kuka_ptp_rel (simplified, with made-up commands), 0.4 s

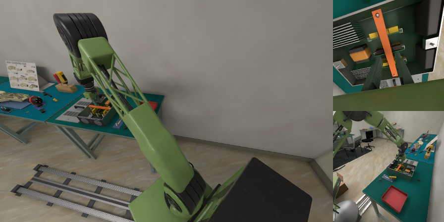R joints -8 42 89 0 48 -32, 926 126 109, 1 0 -100, -65 76 0, 33. Torso joints 566. Camera 5 142 693, 57 -47 -67, -63 -78 0

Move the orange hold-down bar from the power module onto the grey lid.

PTP_REL {A1 0.00, A2 1.02, A3 0.76, A4 0.00, A5 -1.78, A6 -0.01}
